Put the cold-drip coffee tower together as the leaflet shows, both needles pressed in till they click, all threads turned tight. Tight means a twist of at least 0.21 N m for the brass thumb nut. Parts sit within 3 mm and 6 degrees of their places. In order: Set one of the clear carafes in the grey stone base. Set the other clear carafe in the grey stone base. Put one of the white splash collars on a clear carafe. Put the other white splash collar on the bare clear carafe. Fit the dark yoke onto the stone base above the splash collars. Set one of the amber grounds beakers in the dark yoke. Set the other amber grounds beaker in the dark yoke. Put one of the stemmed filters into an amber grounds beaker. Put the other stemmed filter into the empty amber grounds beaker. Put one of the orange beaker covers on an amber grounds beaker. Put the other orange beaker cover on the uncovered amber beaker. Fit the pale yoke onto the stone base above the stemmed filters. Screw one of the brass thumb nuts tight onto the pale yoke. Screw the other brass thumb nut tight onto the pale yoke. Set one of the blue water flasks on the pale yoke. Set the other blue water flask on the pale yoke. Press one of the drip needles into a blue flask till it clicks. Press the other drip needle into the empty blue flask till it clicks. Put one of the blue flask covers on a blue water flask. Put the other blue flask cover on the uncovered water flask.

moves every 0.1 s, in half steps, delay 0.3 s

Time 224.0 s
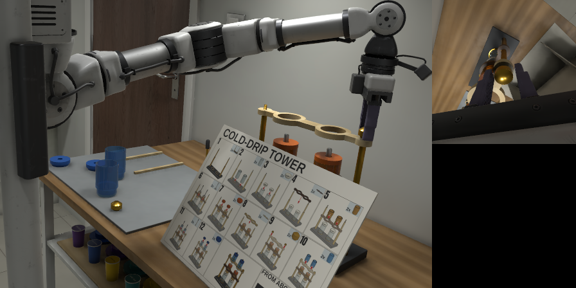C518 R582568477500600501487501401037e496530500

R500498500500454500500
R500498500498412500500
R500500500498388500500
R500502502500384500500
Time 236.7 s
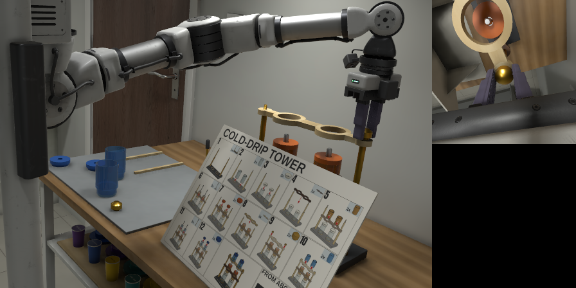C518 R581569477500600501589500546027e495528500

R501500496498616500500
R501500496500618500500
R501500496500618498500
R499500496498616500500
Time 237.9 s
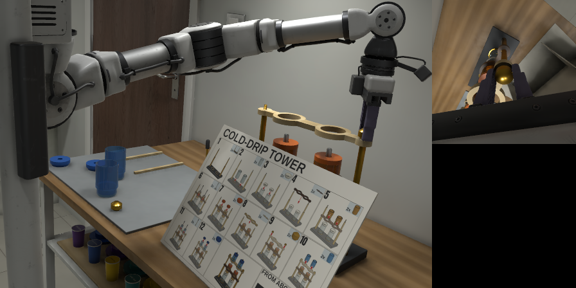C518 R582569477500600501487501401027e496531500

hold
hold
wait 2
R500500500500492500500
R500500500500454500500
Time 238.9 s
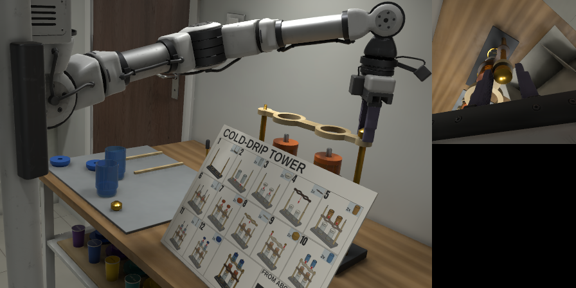C518 R581569477500600501498501400037e496531500

R498500500498384500500
R498500500500384500500
R500500500500384502500
R500500500500386500500
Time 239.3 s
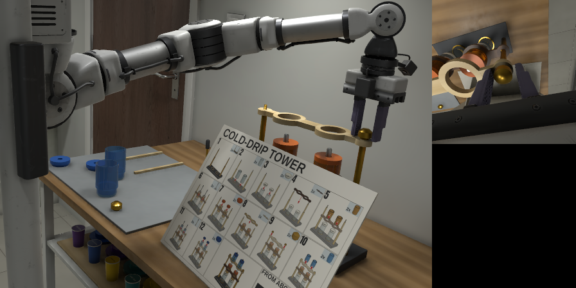C518 R582569477500600500571500430037e496530500

R500500500500386500500
R500500500500384500500
R500500500498384500500
R500500500500384500500
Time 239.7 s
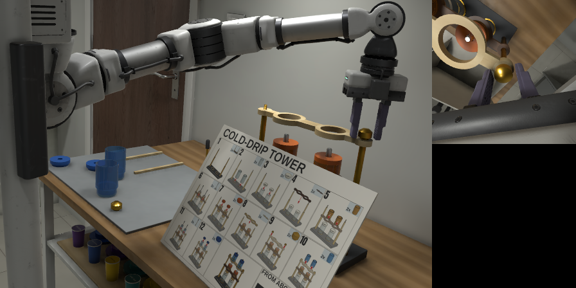C518 R582569477500600500600500504037e496529500

R500500500500384500500
R500500498500384500500
R500500500500386500500
R500500500500386500500
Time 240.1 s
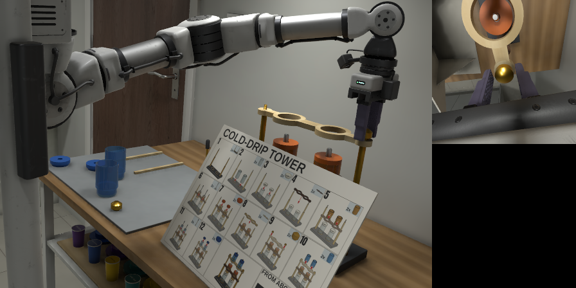C518 R581569477500600500565500576037e495527500

R500500500500392500482e500500500
R500500500498430500500
R500500500498472500500
hold
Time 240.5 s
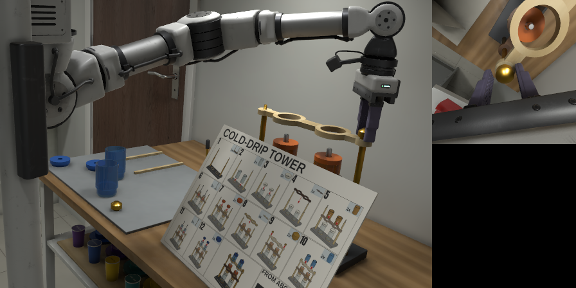C518 R582569477500600501488499599037e495525500

hold
hold
R500500498500508500500
R500500498500550500500
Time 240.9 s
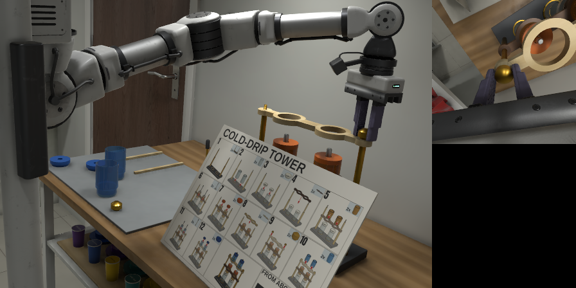C518 R581569477500600500458500591028e495526500

R500500498500594500500
R500500498500618500500
R502500498500624498500
R502500498500626498500
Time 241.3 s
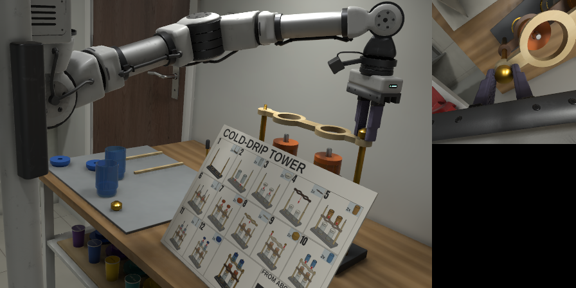C518 R581569477500600500479500598027e495526500

R502500498500624498500
R500500498500624498500
R500500498500624498500
R500500498500626498500
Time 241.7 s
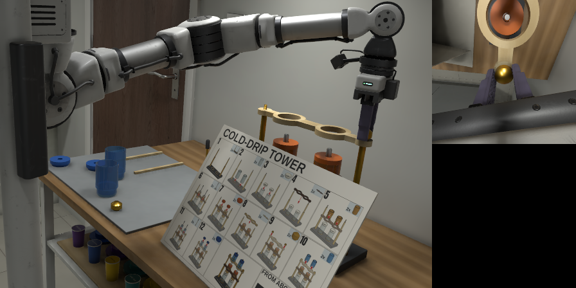C518 R581569477500600500561500579027e495528500

R500500498500624498500
R500500498500624498500
R500500498500624498500
R500500498500626498500
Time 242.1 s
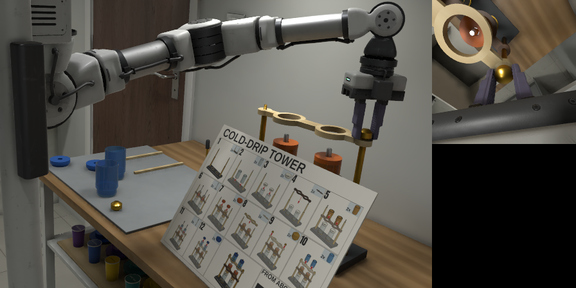C518 R581569477499600500600501503027e496529500

R500500498500618498500
R502500500500576500500
R502500498500532500490
hold
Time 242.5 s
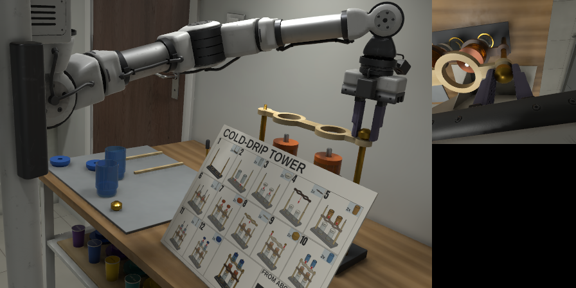C518 R581569477500600500566500425027e496530501

hold
hold
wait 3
R500500498500502500521
hold
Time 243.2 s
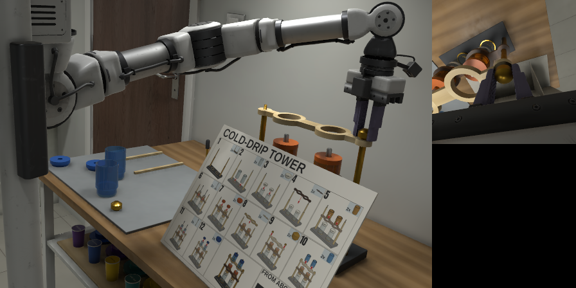C518 R581569477500600501548501412027e496530500

hold
hold
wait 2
R500490500
R500472500
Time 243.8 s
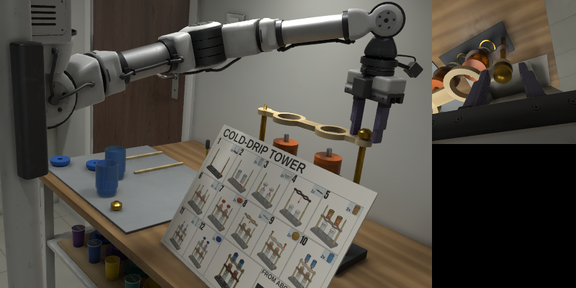C518 R582569476500600500547501412048e496530500

R496454501500496500500
R487440504500488500500
R466442511500480500500
R439458519500472500500e447470545
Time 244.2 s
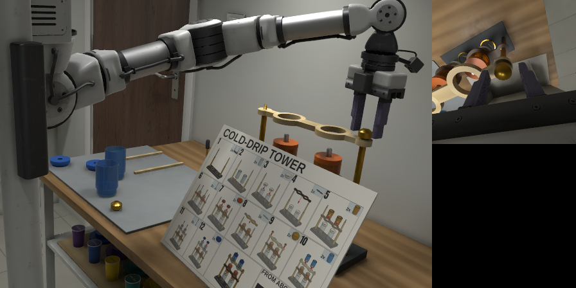C518 R581565477500600500548501412048e496529500

R413480528500470500500e421470567
R396498533500470500500e408480576
R390512534500470502500e398496576
R388520536498468502500e397504570
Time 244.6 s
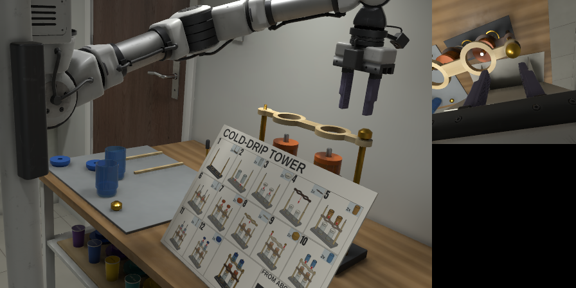C518 R573555480500600501561500421048e491523503

R388524534498464502500
R386524534498462502500
R386526534500460502500
R388526536500458502500
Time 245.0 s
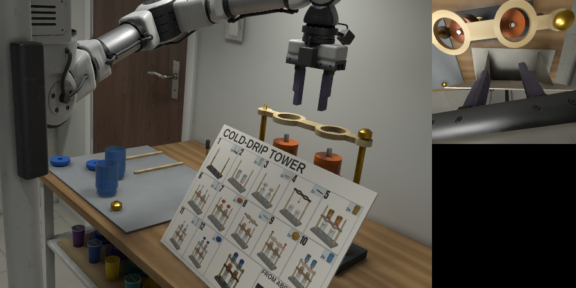C518 R550557487500600500577500436048e471521518

R388526536500458502500
R388524534500456502500
R388524534498456500500
R388524534498456500500
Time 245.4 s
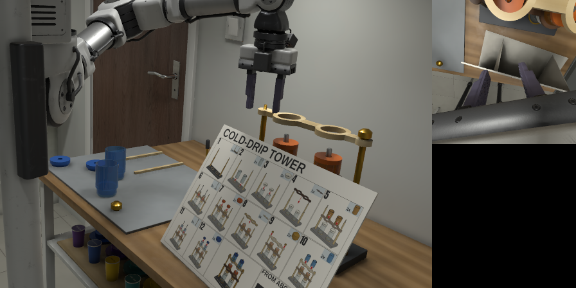C518 R527562494500600501592500460048e448522528

R388524536500454502500
R388524534500454502500
R390526534500454502500
R390528534500454502500
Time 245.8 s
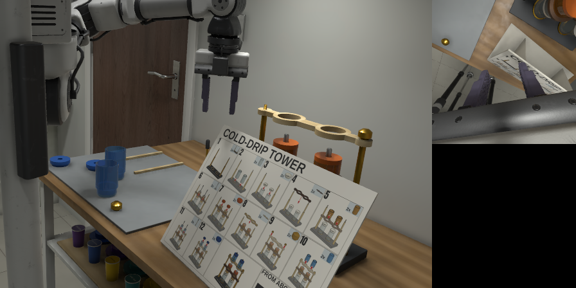C518 R504567502501600500600499491048e422524531

R392534533500454502500
R396544531500452500500
R402556532500450500500
R409566529500450500500
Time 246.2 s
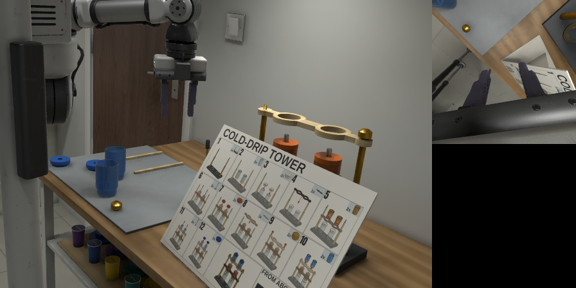C518 R482573509500600500597500524048e396528527

R419578527500452502500
R430590522500454502500
R443600518500458500500
R456606514500464500500
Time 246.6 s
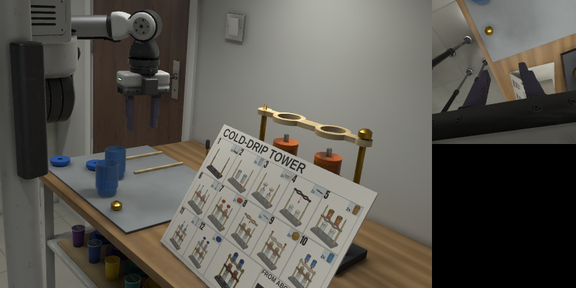C518 R462585516500600500583499556048e373535516

R470608510500470500500
R483604508500474500500
R491588505502482500500
R496562501502490500500
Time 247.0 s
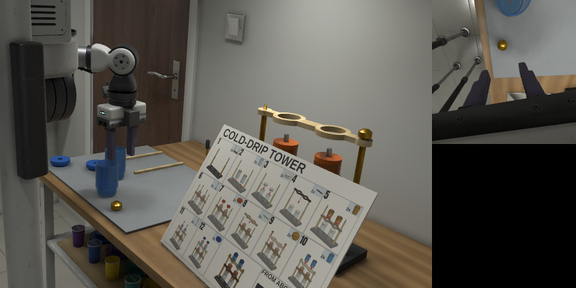C518 R451606519500600500564500577048e361545506

R498536500
R500514500500498500500
hold
hold
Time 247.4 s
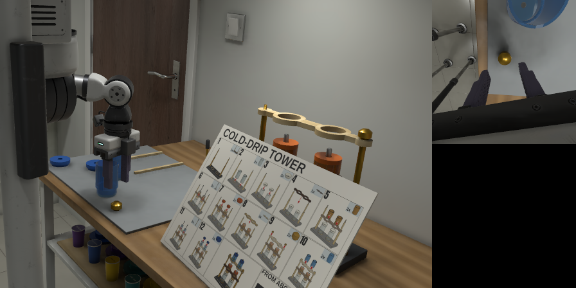C518 R449622520500600500555500584048e360553505

R500512500
R500526502
R502542502
R501548504
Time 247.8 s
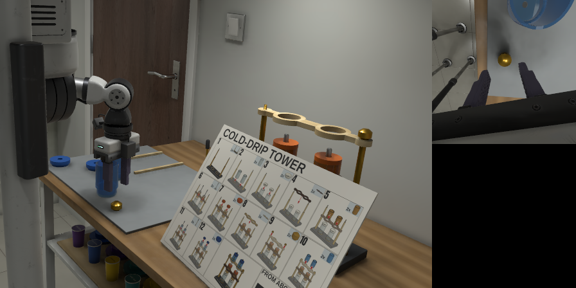C518 R449624520500600500554500584048e360554505

R500548502
R500540500
R500530500
R500520500e499520496
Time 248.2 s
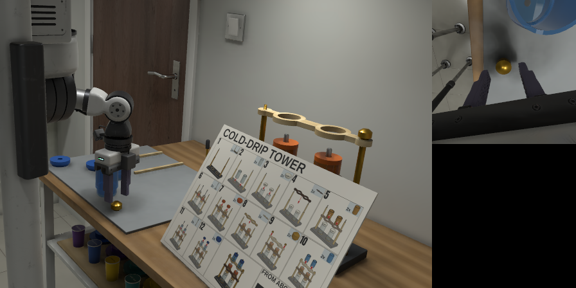C518 R449632521500600500554500584048e361558505

R500512500e497516495
Re498502500
hold
R500500500500500500471
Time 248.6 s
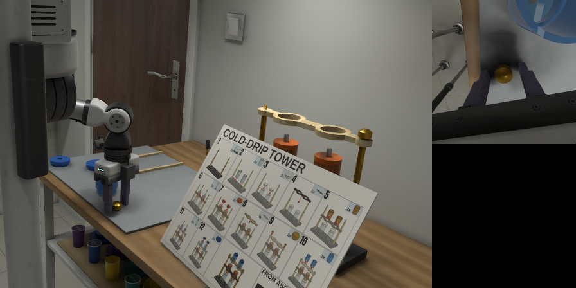C518 R449638520500600500554500584048e361562505

hold
hold
hold
hold
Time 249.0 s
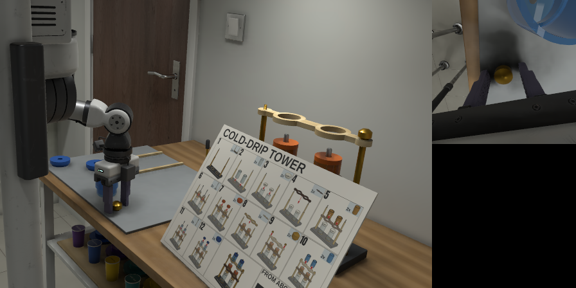C518 R449638521500600500554500584047e361562505

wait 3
R500482500
R500464500500496500500
R502438500500488500500
R508418499500478500500e499470504
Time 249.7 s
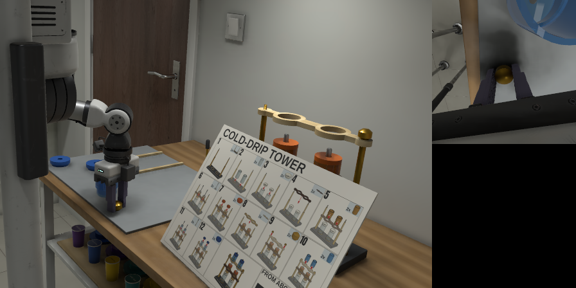C518 R449638521500600500554500584027e361562505

R518402499500466500500e510466514
R530398500500456500500e521464525
R542398502500448500500e535458539
R554402502500442500500e552458546
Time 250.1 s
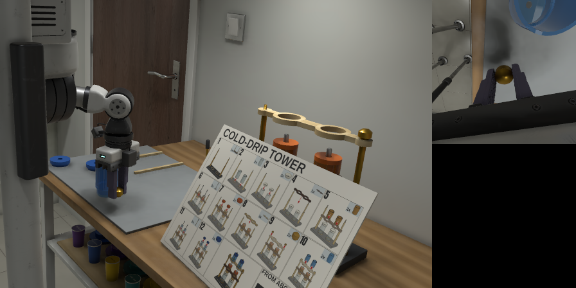C518 R450627521500600500547500588027e361557505

R568410502500436500500e567454556
R578420503500434500500e578450558
R588430505500436500500e587444555
R594436504500436500500e592444550
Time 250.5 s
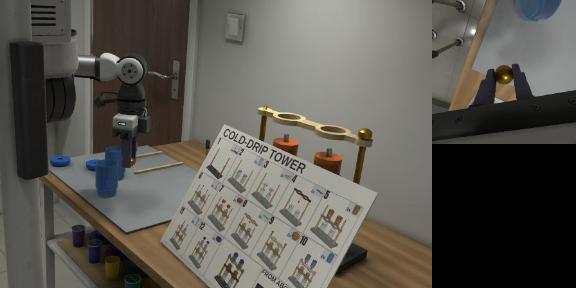C518 R458606521500600501513499599027e367549512

R596440504500436498500e597448542
R599442502500436498500
R598444504500436498500
R598444504500438500500
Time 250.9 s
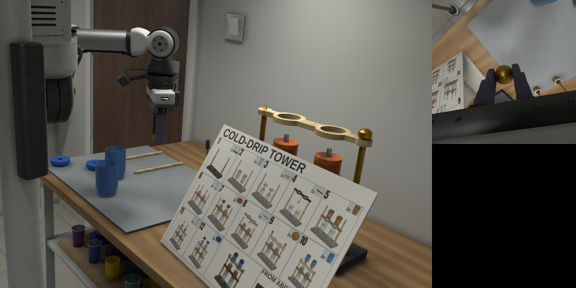C518 R476591521499600500467499595027e385537524

R598444504500440500500
R599444502500442498500
R599446502500448498500
R598446504500456500500
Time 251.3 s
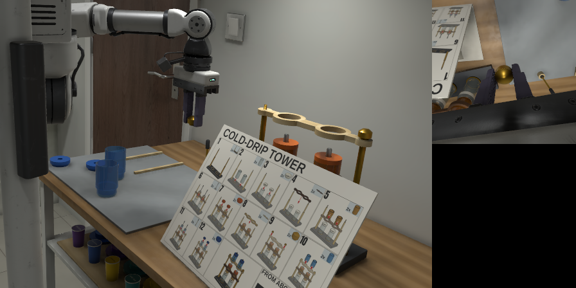C518 R496579522499600500429500571027e406527529

R598448504500460500500
R596454504502460498500
R583468502502462498500
R564482503500466498500
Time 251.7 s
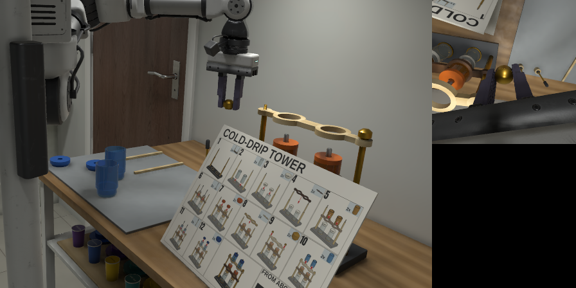C518 R516567522499600500408500540027e426517529

R536502503500472500500
R516514502500482500500
R504512501
R502504500500498498500
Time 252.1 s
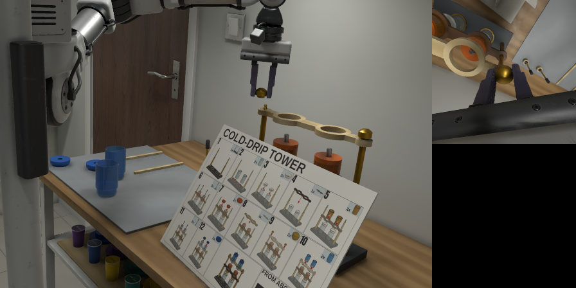C518 R534560523500600500401500514027e443512526

hold
hold
R501504510
R501506520
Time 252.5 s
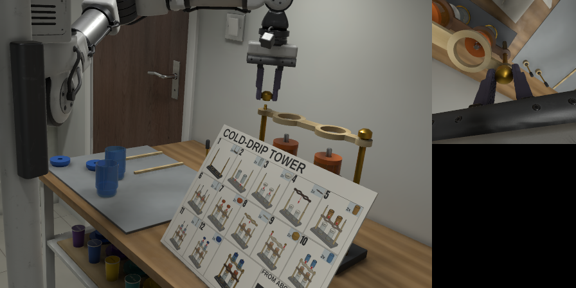C518 R536562523500600500400500505027e445513525

R502510525
R501512520
R500514512
R499514504
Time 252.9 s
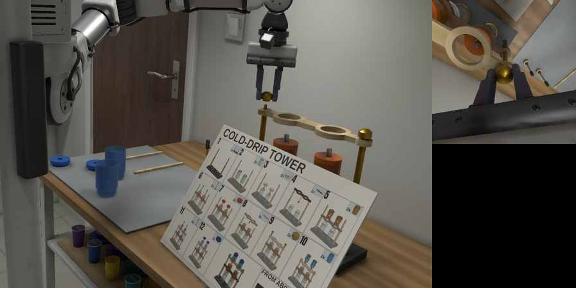C518 R536563525500600500400500505027e445513526

R500514500
R500512500
R500508500
hold
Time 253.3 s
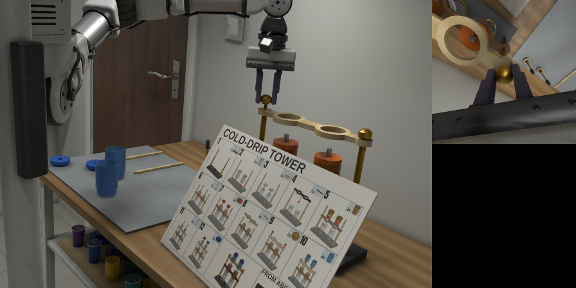C518 R536566528500600500400500505027e445515526

hold
R500500500500544500500
R500500498502590500500
R500500498502612500500
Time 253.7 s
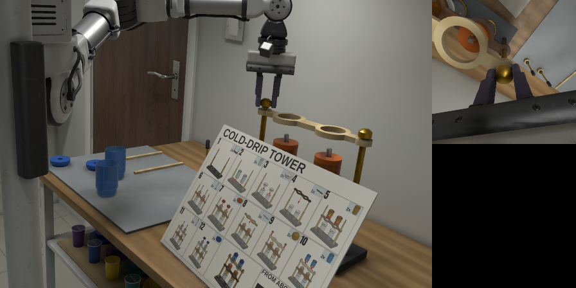C518 R536568527500600500400500505027e445516527

R500500498500614500500
R500500498500614500500
R500500498500614500500
R500500498500614500500
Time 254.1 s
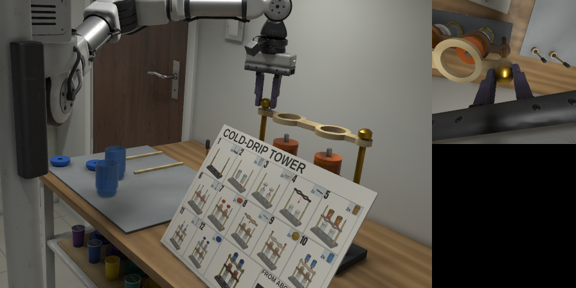C518 R536568527500600501415500553027e446519528

R501500496500614500500
R501500496500616500500
R501500496500616500500
R501500496500614500500
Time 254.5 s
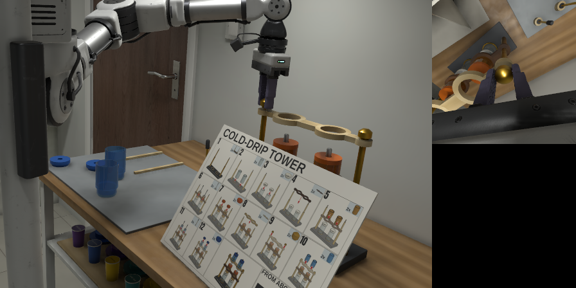C518 R536568527500600500480500598027e446523529

R501500496500614500500e504498499
R501500496502614500500
R501500496502616500500
R499500496500616500500
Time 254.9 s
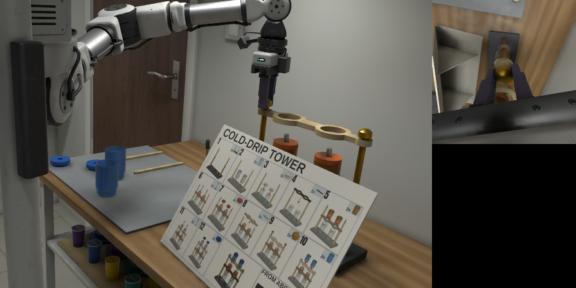C518 R536568527500600500557500582027e447527530

R499500494500614500500e498496500
R499500494500614500500e496486497
R499500496500614500500
R499500496500616502500
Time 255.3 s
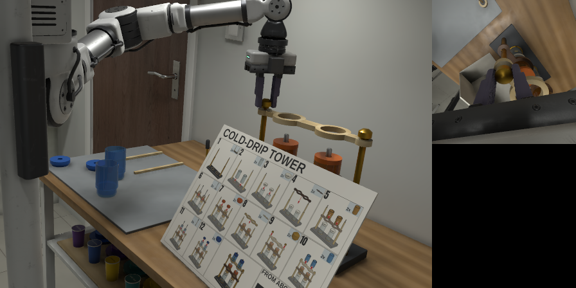C518 R537568527500600501599500514027e447528530

R499500496500616502500
R499500496500614502500
R497500495500606500500
R497500495500570500500
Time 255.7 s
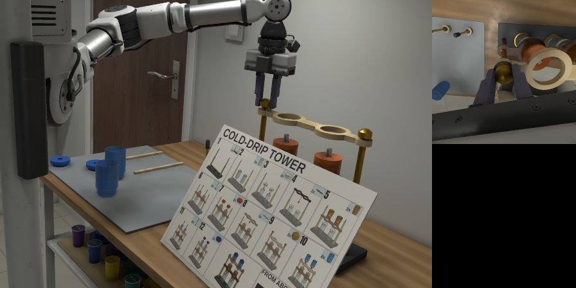C518 R537568527500600501578501438027e447528530

hold
R498500498
R498500498498500502500
hold
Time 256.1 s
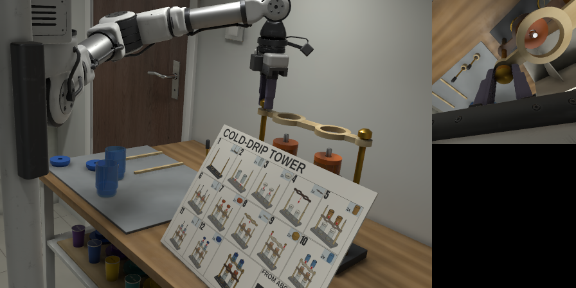C518 R537568527501600501520501402027e447531531

hold
R496500497500500502510
hold
hold
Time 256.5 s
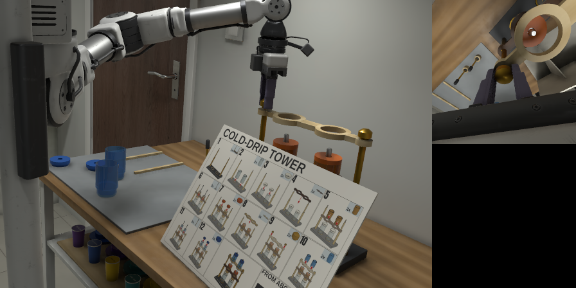C518 R537568527500600500518500402027e448531531

R498500498
R500500500500490500500
R502500500500450500500
R502500500500406500500
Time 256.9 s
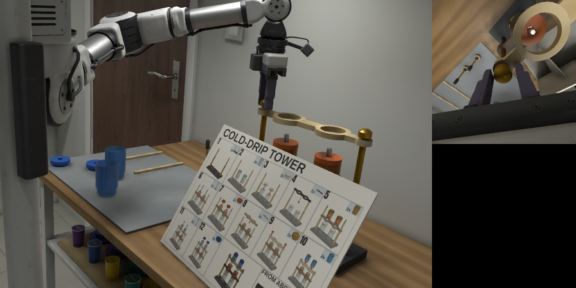C518 R536568527500600500518501402037e448531531

R502500500500382500500
R500500500500378500500
R500500500500376500500
R500500500500376498500
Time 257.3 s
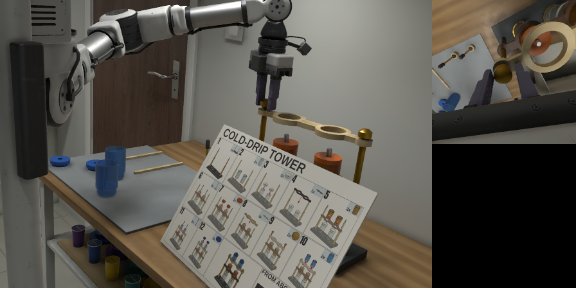C518 R537568527500600501558501419037e448529530

R500500500500376500500
R500500500498378500500
R502498500498378500500
R500500500500378500500
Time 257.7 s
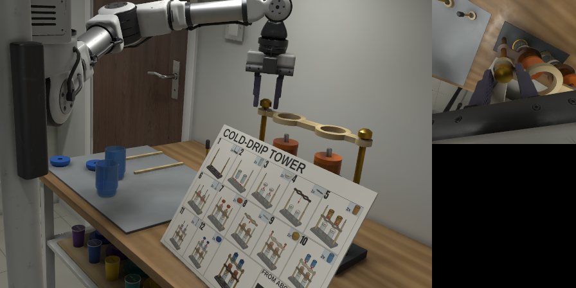C518 R536568527500600501600500493037e447526530

R500500498500376500500
R500500498500376500500
R500500500500376500500
R500500500500378500500e498492498
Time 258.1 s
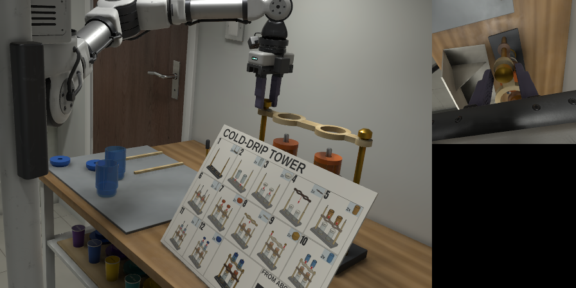C518 R537568527499600500570500572037e446521528

R500500500500378500500e498498500
R500500500500378500500
R500498500500376500500e500500500
R500498500500376500500
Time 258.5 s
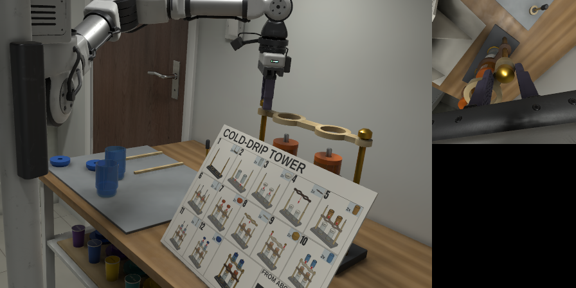C518 R537568527500600500489500599037e446517527

R500500500500378500500e500504502
R500500502500378500500e500504502
R500500500500376500500
R500500500500376500500e502504500
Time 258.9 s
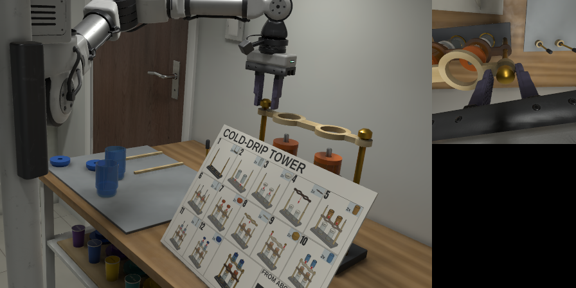C518 R537568527500600500416500555037e446517527

R500500500500376500500e502506502
R500502500500378500500
R500500500500378502500
R500498498500386500482
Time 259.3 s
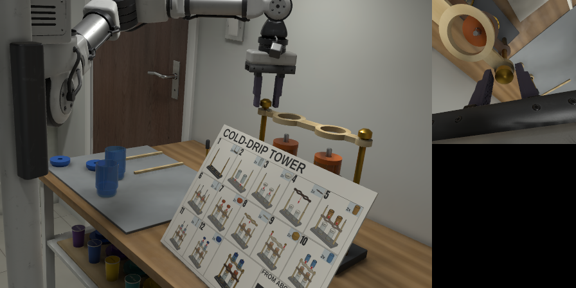C518 R537568527500600500404500471037e445516527

R500498500500424500500
hold
hold
hold
